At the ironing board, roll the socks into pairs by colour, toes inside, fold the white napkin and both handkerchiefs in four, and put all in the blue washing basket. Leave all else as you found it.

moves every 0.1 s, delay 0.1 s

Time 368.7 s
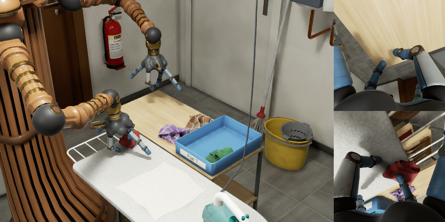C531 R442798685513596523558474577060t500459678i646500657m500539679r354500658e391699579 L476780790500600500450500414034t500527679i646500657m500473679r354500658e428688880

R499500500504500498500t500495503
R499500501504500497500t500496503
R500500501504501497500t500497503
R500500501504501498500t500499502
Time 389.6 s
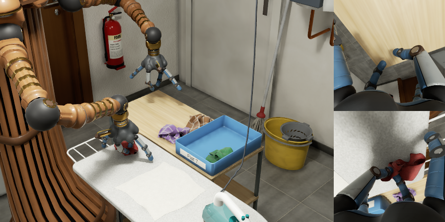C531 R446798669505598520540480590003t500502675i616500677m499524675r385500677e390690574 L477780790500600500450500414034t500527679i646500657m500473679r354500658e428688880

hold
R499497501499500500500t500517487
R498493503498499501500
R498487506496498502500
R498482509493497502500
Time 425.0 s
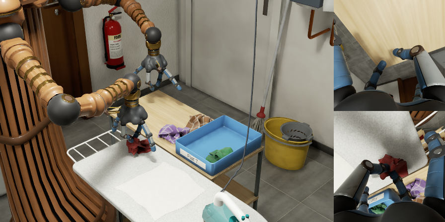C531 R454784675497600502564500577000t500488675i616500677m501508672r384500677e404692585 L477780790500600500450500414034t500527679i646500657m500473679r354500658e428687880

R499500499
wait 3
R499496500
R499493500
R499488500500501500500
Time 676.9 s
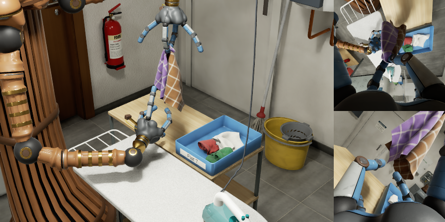C531 R486759696540474588591500458036t500472679i646500657m500527679r354500657e354762626 L496692708493598484540518590000t500505676i639500661m500485679r361500661e486639821

R507491519e512499501
R506490517
R503491512
R501494506
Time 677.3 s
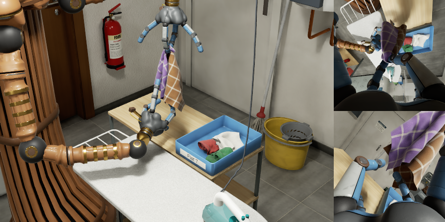C531 R489755703540474588591500458036t500472679i646500657m500527679r354500657e357762627 L496692708493598484540518590000t500505676i639500661m500485679r361500661e486639821

R499497502
hold
hold
hold
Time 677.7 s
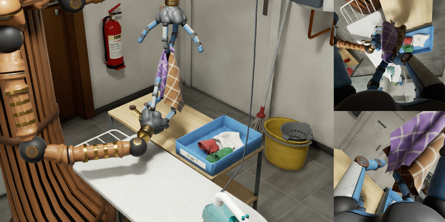C531 R489755704541474588591501458036t500472679i646500657m500527679r354500657e357762627 L496692708493598484540518590000t500505676i639500661m500485679r361500661e486639821

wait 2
R499499500
Rt500509500m500494500
hold
Rt500509500m500494500
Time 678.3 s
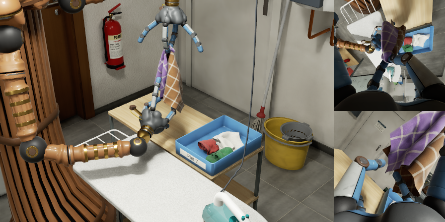C531 R489755704541474588591501458030t500476679i646500657m500525679r354500657e358762627 L496692708493598484540518590000t500505676i639500661m500485679r361500661e486639821

Rt500510499m500494500
Rt500511498m500494500
Rt500513496m500493499
Rt500510496m500491497
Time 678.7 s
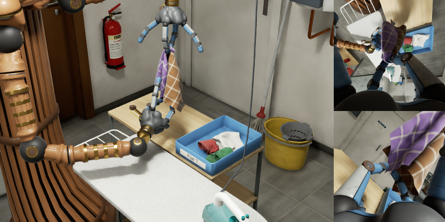C531 R489755704541474588591501458009t500489678i646500657m500518679r354500657e358762627 L496692708493598484540518590000t500505676i639500661m500485679r361500661e486639821

Rm500490496
Rt500502499m500490496
Rm500490495
Rm500489494
Rm500488494
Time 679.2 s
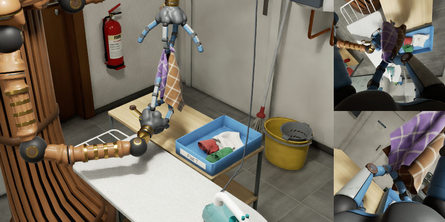C531 R489755704541474588591501458000t500494676i646500657m500512678r354500657e358762627 L496692708493598484540518590000t500505676i639500661m500485679r361500661e486639821

hold
Rm500489494
hold
hold
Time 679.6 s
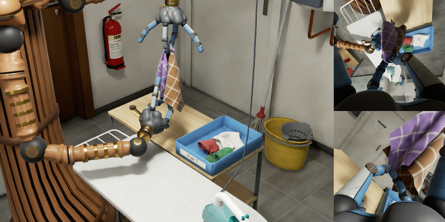C531 R489755704541474588591501458000t500493677i646500657m500510678r354500657e358762627 L496692708493598484540518590000t500505676i639500661m500485679r361500661e486639821

hold
hold
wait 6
R498499500499500500500 L500502501500499500500
R498498499498500500500 L503505504501497500500
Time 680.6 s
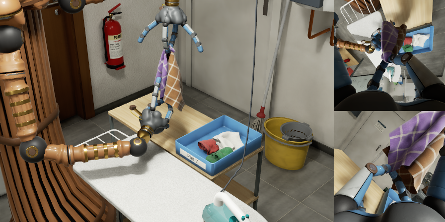C531 R489755704541474588591501458000t500493677i646500657m500510678r354500657e357762627 L496692708493598484540518590000t500505676i639500661m500485679r361500661e486640821

R497497498496500501500 L508509509501494500500
R496496497494501503500 L512513513501491499500
R496495496493501503500 L514518516501489499500e496506512
R495495495493501503500 L515520517501487499500e496506511
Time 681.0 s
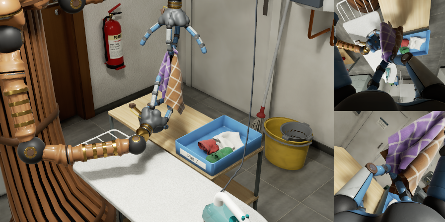C531 R489754703542482589590500457000t500493677i646500657m500510678r354500657e356759621 L501697712494599485530516594000t500505676i639500661m500485679r361500661e484642825

R494495495492501504500 L515522517501487499500e496508511
R494496495492501504500 L514523516501487499500e497511509
R494496495492501504500 L513525516501486500500e497509508
R493495495491501504500 L513525515501485500500e497509508
